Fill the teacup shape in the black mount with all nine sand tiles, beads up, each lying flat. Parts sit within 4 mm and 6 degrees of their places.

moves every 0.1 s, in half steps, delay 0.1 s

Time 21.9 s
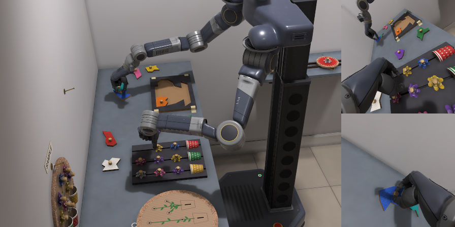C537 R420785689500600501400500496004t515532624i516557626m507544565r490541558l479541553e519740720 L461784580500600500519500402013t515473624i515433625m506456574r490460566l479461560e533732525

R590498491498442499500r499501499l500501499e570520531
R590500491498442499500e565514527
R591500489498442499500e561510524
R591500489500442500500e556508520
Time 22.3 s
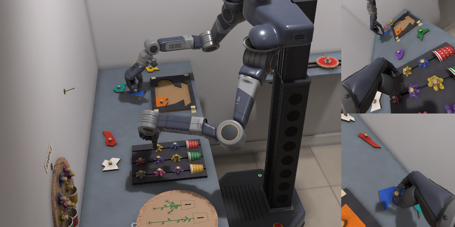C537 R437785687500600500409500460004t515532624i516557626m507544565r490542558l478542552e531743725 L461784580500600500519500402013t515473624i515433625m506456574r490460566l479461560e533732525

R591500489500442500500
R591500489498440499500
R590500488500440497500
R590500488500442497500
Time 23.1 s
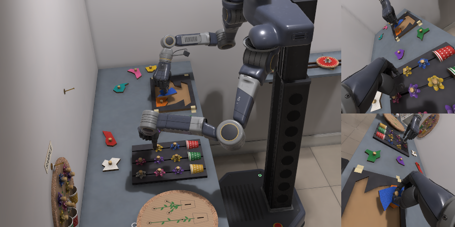C537 R477786682499600501475500403004t515532624i516557626m507544565r490542558l478542552e553744731 L461784580500600500519500402013t515473624i515433625m506456574r490460566l479461560e533732525

R537532496498476499500
R513532500
R503522500
R503508500501500498500
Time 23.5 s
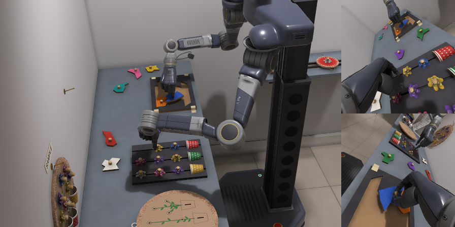C537 R481792682500600500486500401004t515532624i516557626m507544565r490542558l478542552e555746729 L461784580500600500519500402013t515473624i515433625m506456574r490460566l479461560e533732525

hold
hold
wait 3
R500502497
R498506496
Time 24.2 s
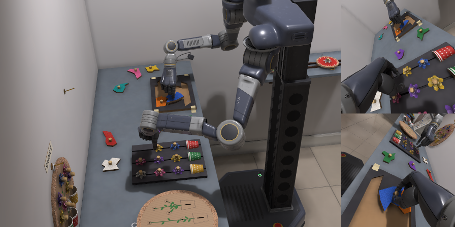C537 R482793682500600500486500401004t515532624i516557626m507544565r490542558l478542552e555746729 L461784580500600500519500402013t515473624i515433625m506456574r490460566l479461560e533732525

R500508497
R501508498
R503510500
R503510500
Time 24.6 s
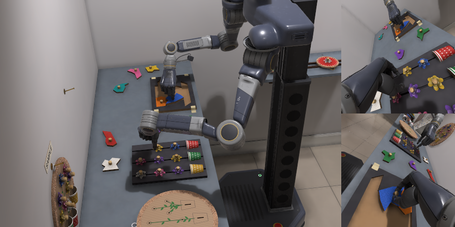C537 R481795681500600500486500401004t515532624i516557626m507544565r490542558l478542552e555746729 L461784580500600500519500402013t515473624i515433625m506456574r490460566l479461560e533732525

R501508498
R500504497
R500502497
R501502498
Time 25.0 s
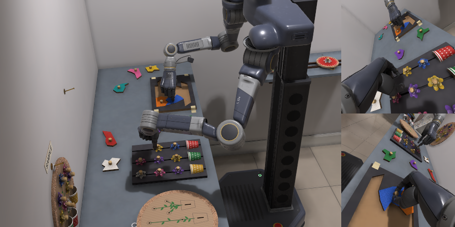C537 R481796681500600500486500401004t515532624i516557626m507544565r490542558l478542552e554747728 L461784580500600500519500402013t515473624i515433625m506456574r490460566l479461560e533732525

hold
R503500500
hold
hold
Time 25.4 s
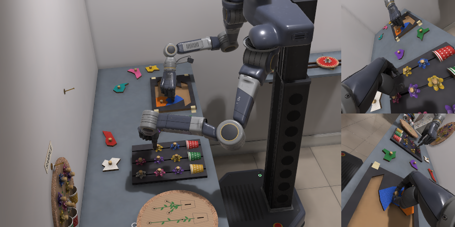C537 R481797681500600500486500401004t515532624i516557626m507544565r490542558l478542552e555747728 L461784580500600500519500402013t515473624i515433625m506456574r490460566l479461560e533732525

Rt501504499i500497499
R501496498t500501500i500500501
Rt500498500i500501500
Rt500497500i500502500
R502498501t500496500i499504499
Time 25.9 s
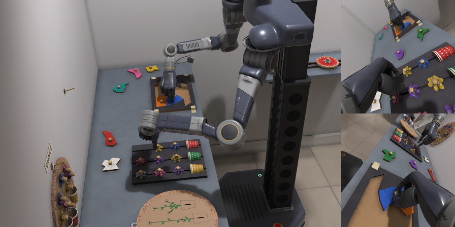C537 R481796681500600500486500401006t515530625i516558626m507544565r490542558l478542552e554747728 L461784580500600500519500402013t515473624i515433625m506456574r490460566l479461560e533732525

Rt500495500i499508500m500500502r500500502l500499502
Rt500498500i499507500m500499505r500499504l500498504
Rt501501500m500500504l500500503
R503496500t501500500i500504500m500501504r500500504l500500503
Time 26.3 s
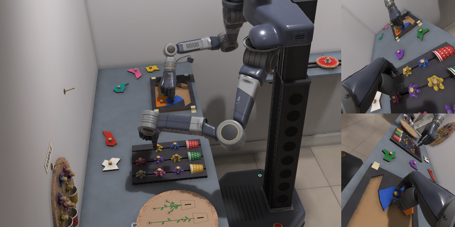C537 R481796681500600500486500401014t515526624i515565626m507543569r490541561l478540555e554747728 L461784580500600500519500402013t515473624i515433625m506456574r490460566l479461560e533732525

R503474500t500495500i500507500m500501503r500501503
R501452506500504500500r500500502l500500502e496486517
R493448525500524500500m499500502r500500502
R486458548500546500500t500498500
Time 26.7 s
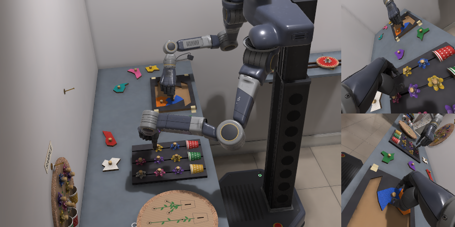C537 R481790682500600500482500402021t515522624i515572626m507544572r490541564l478541557e555745730 L461784580500600500519500402013t515473624i515433625m506456574r490460566l479461560e533732525

R482476560500556500500m500500502r500499501
R481490562500558500500r500499501l501499501
R481498562500560500500m500499501
R481500564502560501500e532512480
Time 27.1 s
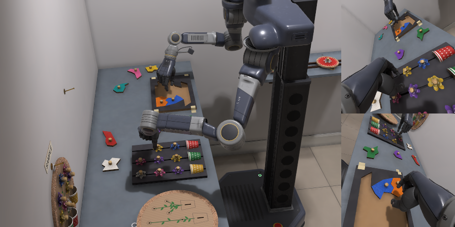C537 R477785693501600500448500415023t515521624i515573626m506544574r490540565l478540558e562746728 L461784581500600500519500402013t515473624i515433625m506456574r490460566l479461560e533732525

R481500562502560501500l500499501e526510480
R481498562500560500500
R481498562500560500500
R482500563502560501500l501500500
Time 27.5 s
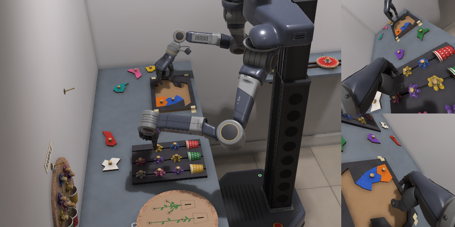C537 R472785709501600500412500452022t515521624i515573626m506543574r490540566l478539559e568750722 L461784580500600500519500402013t515473624i515433625m506456574r490460566l479461560e533732525

R481500564502560501500
R481498562500558500500
R481498562500558500500
R481500562502560501500
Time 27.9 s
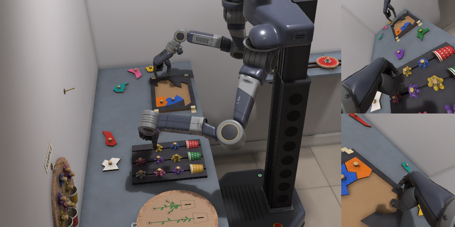C537 R467785723500600499400500495022t515521624i515573626m506543574r490540566l479539559e567753717 L461784580500600500519500402013t515473624i515433625m506456574r490460566l479461560e533732525

R482500563502560501500e475506495
R481498562500560500500e471500507
R481498562500560500500e463498511
R481500562501560498500e459494513
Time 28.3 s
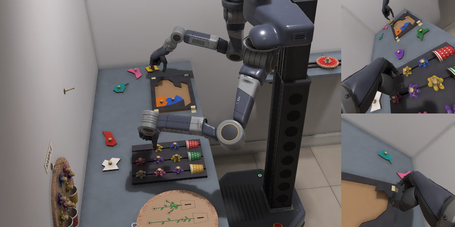C537 R462785737500600499408501540022t515521624i515573626m506543574r490540566l479539559e561754718 L461784580500600500519500402013t515473624i515433625m506456574r490460566l479461560e533732525

R481500564503560500500e455490517
R481498562502560501500e451486522
R481498562502560501500e446482525
R481498562500560500500e441476524
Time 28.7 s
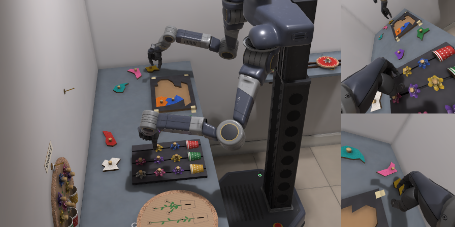C537 R458785751500600500435501576022t515521624i515573626m506543574r490540566l479539559e550751722 L461784581500600500519500402013t515473624i515433625m506456574r490460566l479461560e533732525

R483500556500554500500e444474521
R485502547502546501500e449476518
R491506534502536501500
R495508522500524500500
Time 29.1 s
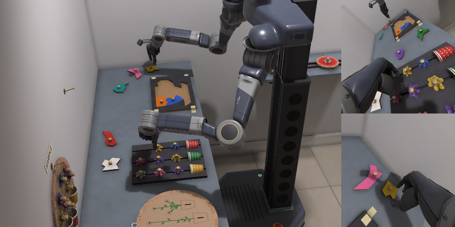C537 R454786762500600500469500595022t515521624i515573626m506543574r490540566l479539559e539746726 L461784581500600500519500402013t515473624i515433625m506456574r490460566l479461560e533732525

R500506513
hold
R501498498502500501500
R503498497
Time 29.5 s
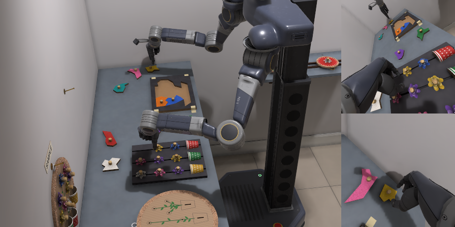C537 R453787765500600500476500597022t515521624i515573626m506543574r490540566l479539559e538745726 L461784581500600500519500402013t515473624i515433625m506456574r490460566l479461560e533732525

hold
hold
hold
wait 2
R495512503t500505500i500494500
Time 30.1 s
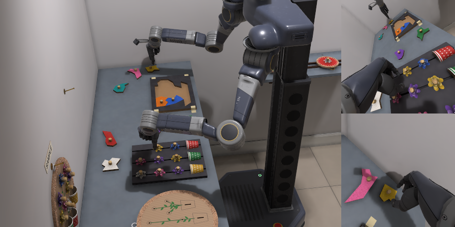C537 R453787765500600500476500597022t515521624i515573626m506543574r490540566l479539559e538745726 L461784581500600500519500402013t515473624i515433625m506456574r490460566l479461560e533732525

R489526507
R487534507t500505500i500493500
R489534507t500505500i500493500
R495530503t500504500i500493500
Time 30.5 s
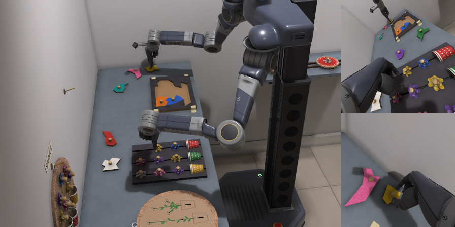C537 R450794766500600500476500597012t515527624i515565626m506543574r490540566l479539559e535745725 L461784581500600500519500402013t515473624i515433625m506456574r490460566l479461560e533732525

R500524500t500504500i501493500
R503514497t500504500i501493500
Rt500504500i501493500
Rt500505500i501492499
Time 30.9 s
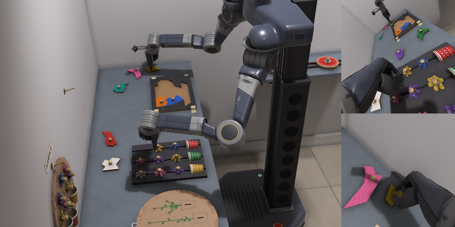C537 R450798766500600500476500597005t515531625i516558627m506543574r490540566l479539559e535745725 L461784580500600500519500402013t515473624i515433625m506456574r490460566l479461560e533732525

Rt500504499i500494498
Rt501508497i501491496m500500497r500500497l500500498
hold
Ri501493497m500500497r500500497l501500497
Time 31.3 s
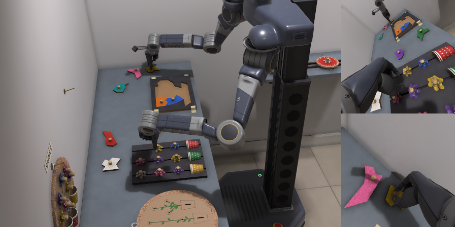C537 R450798766500600500476500597004t515531624i516556626m506543572r490540564l479539558e535745725 L461784581500600500519500402013t515473624i515433625m506456574r490460566l479461560e533732525

Rm500500497r500500497
Rm500500497l501501498
Rm500500497r500500497l500500498
R502494501
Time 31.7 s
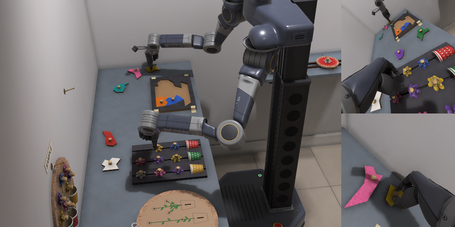C537 R450798766500600500476500597004t515531624i516557626m506544568r490540561l479540555e535745724 L461784580500600500519500402013t515473624i515433625m506456574r490460566l479461560e533732525

R502476501m500500497r500501498l500501498
R502454494
R511442468500504500500e503496505
R519444438500510500500m500501498r500501499l500501499
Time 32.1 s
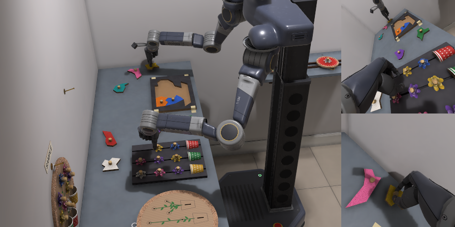C537 R451790763500600500477500597004t515531624i516557626m506544566r490541559l479541553e536745725 L461784581500600500519500402013t515473624i515433625m506456574r490460566l479461560e533732525

R525464412500514500500
R528486393498516499500
R531496386498518499500e499524463
R531500386500518500500e498520465
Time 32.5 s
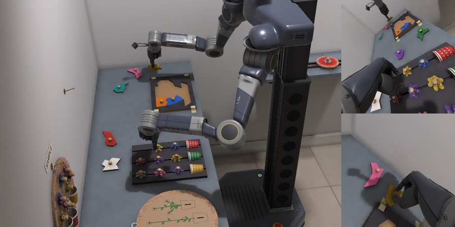C537 R456785742500600500489500599004t515531624i516557626m506545564r490542558l478541552e537750719 L461784580501600500519500402013t515473624i515433625m506456574r490460566l479461560e533732525

R533502387500518500500e493518464
R532506392498518499500
R527514406500516497500
R521526427500512497500
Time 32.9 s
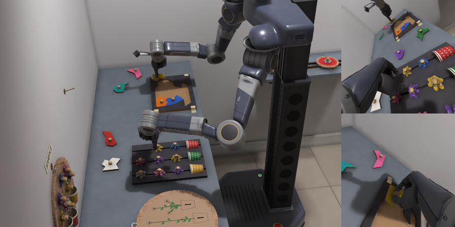C537 R462786719500600500502500600004t515532624i516557626m506545564r490542558l478541552e536754710 L461784580500600500519500402013t515473624i515433625m506456574r490460566l479461560e533732525

R513532459
R506532487
R503520500
R502506501499500502500
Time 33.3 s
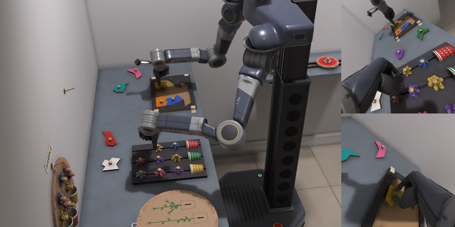C537 R464792714500600500504500600004t515532624i516557626m506545564r490542558l478541552e537755707 L461784580500600500519500402013t515473624i515433625m506456574r490460566l479461560e533732525

hold
hold
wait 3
R501502498503500500500
R501506498506502499500
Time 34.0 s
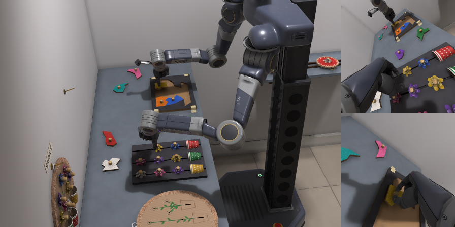C537 R464793714500600500504500600004t515532624i516557626m506545564r490542558l478541552e537756707 L461784580500600500519500402013t515473624i515433625m506456574r490460566l479461560e533732525

R501510498506502499500
R503510500
R503510500
R502510501
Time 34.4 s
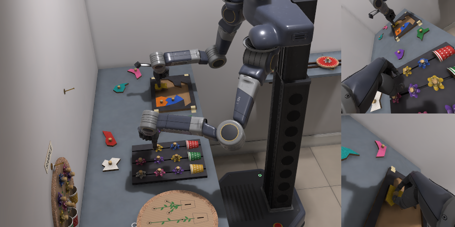C537 R464795714500600503505497600004t515532624i516557626m506545564r490542558l478541552e537756706 L461784580500600500519500402013t515473624i515433625m506456574r490460566l479461560e533732525

R499508502
R499504502
R500502503
R502502501
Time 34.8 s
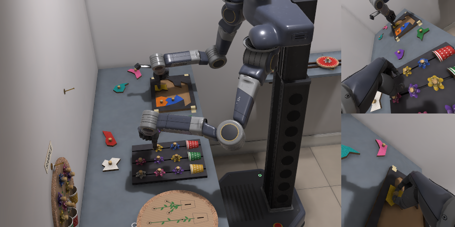C537 R463796714500600503505497600004t515532624i516557626m506545564r490542558l478541552e537756706 L461784580500600500519500402013t515473624i515433625m506456574r490460566l479461560e533732525

R502502501
hold
hold
hold
hold
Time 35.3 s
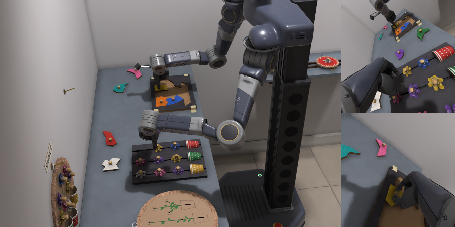C537 R463797714500600503505497600004t515532624i516557626m506545564r490542558l478541552e537756706 L461784580500600500519500402013t515473624i515433625m506456574r490460566l479461560e533732525

hold
hold
R502502501
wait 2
R502500501t500504499i500496499
R502498501t499500500i500499500
Rt500498500i500501500
R503498500t500497500i499503500
R503498500t501496500i500504500
Rt500495500i499508500m500500502r500500502l500500502
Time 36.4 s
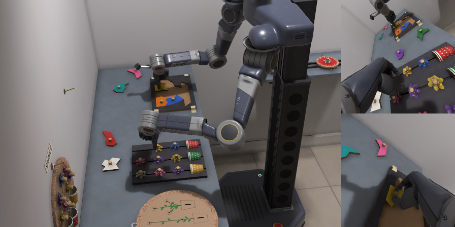C537 R463797714500600503505497600009t515528624i516560626m506545564r490542558l478541552e537756706 L461784580500600500519500402013t515473624i515433625m506456574r490460566l479461560e533732525

Rt500498500m500499505r500500503l500499504
Rt500501500m500500504r500500504
R502494501t500499500i500504499m500499506r500500504l501498503
R502472501497500500500t500495500i500507499m500499505l501499503e493494512
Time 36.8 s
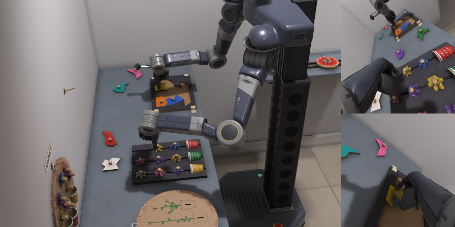C537 R463796714500600503505497600014t515526624i515567626m506544570r490541562l478540556e537756706 L461784580500600500519500402013t515473624i515433625m506456574r490460566l479461560e533732525

R501450496494496501500i500506500r500500502e490492515
R500446472494476501500m500500502r500500502l500500502e498496509
R497456446497454500500e507500504
R496476432500442500500r500499501
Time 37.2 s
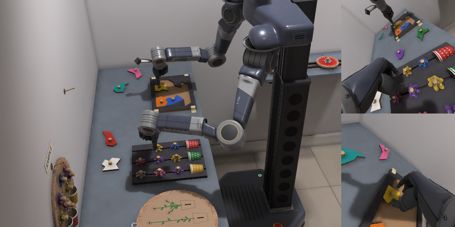C537 R463787710500600500493500600021t515522624i515573626m506543574r490541565l479539559e537755708 L461784580500600500519500402013t515473624i515433625m506456574r490460566l479461560e533732525

R496490429500440500500
R497498428500440500500r500499501
R497500428500440500500e518504500
R495500427500440500500e515502504
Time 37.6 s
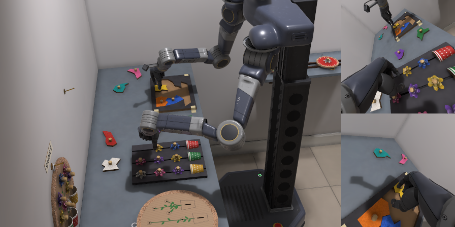C537 R461785692501600500444500583022t515521624i515573626m506543574r490540566l479539559e542757707 L461784580500600500519500402013t515473624i515433625m506456574r490460566l479461560e533732525

R494500428499440502500e512500504
R496500429499438502500e509500508
R496498429500438500500e501496511
R496498429500440500500e492492516
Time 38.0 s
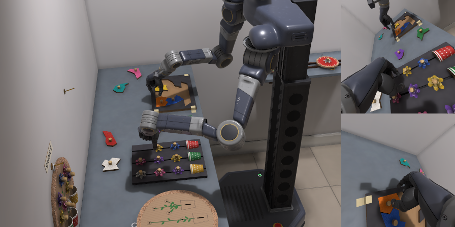C537 R460785678500600500416500554022t515521624i515573626m506543574r490540566l479539559e544757708 L461784580500600500519500402013t515473624i515433625m506456574r490460566l479461560e533732525

R497500428497440500500e485488519
R496500429497440500500
R496498429500440500500
R496498429500440500500
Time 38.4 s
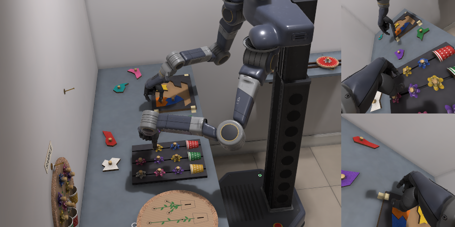C537 R459785660500600501400500505022t515521624i515573626m506543574r490540566l479539559e539754713 L461784580500600500519500402013t515473624i515433625m506456574r490460566l479461560e533732525

R496500429497440500500e454474522
R494500428497440500500
R496498429499440502500
R496498429499438502500
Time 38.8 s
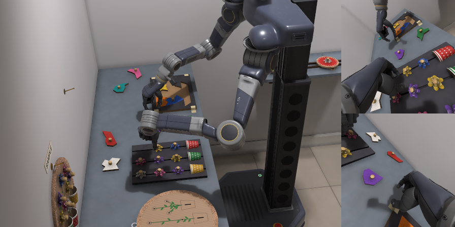C537 R457785644500600501409500459022t515521624i515573626m506543574r490540566l479539559e528748717 L461784580500600500519500402013t515473624i515433625m506456574r490460566l479461560e533732525

R494498431498440499500
R495500437498446499500
R496502445499454502500e444464490
R497506459499466502500
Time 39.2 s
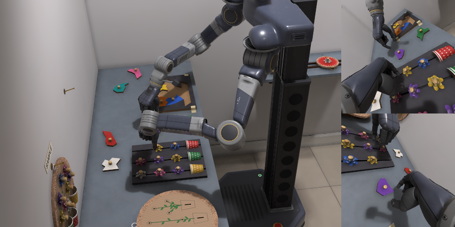C537 R456786630500600501433501426022t515521624i515573626m506543574r490540566l479539559e515740715 L461784580500600500519500402013t515473624i515433625m506456574r490460566l479461560e533732525

R499510473497478500500
R500506487497488500500
R501500498500496500500
hold
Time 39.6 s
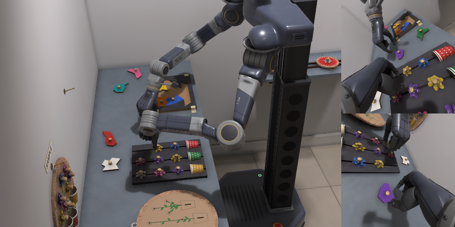C537 R456787626500600500442500419022t515521624i515573626m506543574r490540566l479539559e511738714 L461784580500600500519500402013t515473624i515433625m506456574r490460566l479461560e533732525

hold
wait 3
R508514496t500504500i500494500
R515528491
R516536490t500504500i500494500
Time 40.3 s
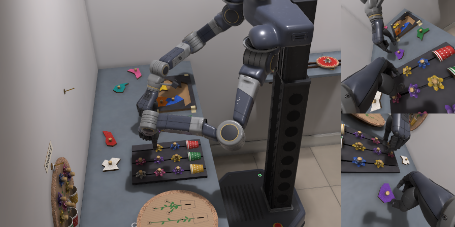C537 R457789625500600500441500419019t515523624i515570626m506543574r490540566l479539559e512739713 L461784580500600500519500402013t515473624i515433625m506456574r490460566l479461560e533732525

R512536492t500504500i500494500
R507532495i500494500
R506526499t500503500i500494500
R503514503t500504500i501494500
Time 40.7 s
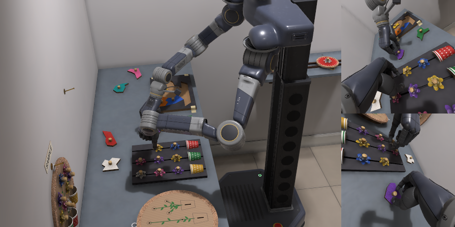C537 R458797624500600500441500419011t515527624i515563626m506543574r490540566l479539559e515742711 L461784580500600500519500402013t515473624i515433625m506456574r490460566l479461560e533732525

Rt500504500i501494500
R502500501t500504500i501493500
Rt500501500
Rt500504499i500495498r500500499
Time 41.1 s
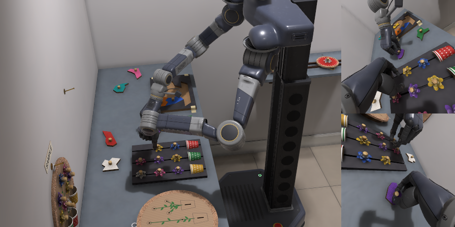C537 R458798624500600500441500419005t515530625i516557627m506543574r490540566l479539559e515742711 L461784580500600500519500402013t515473624i515433625m506456574r490460566l479461560e533732525

Rt501508498i501493497m500500497r500500497l500500497
Rl501500497
Rt501510498i502492498m500500497r500500497
Rm500500497r500500497l501501498
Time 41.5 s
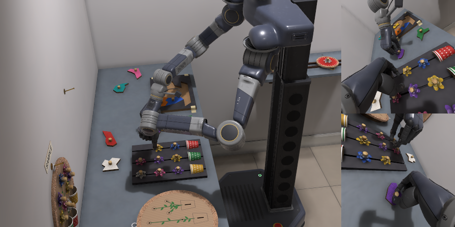C537 R458798624500600500441500419004t515530624i516556626m506543572r490540564l479539557e515742711 L461784580500600500519500402013t515473624i515433625m506456574r490460566l479461560e533732525

Rt500508498m500500497l500500498
R502496501i501491497m500500497r500500497l500500498
R502474501m500500497l500500498
R502448504500504500500e488484511
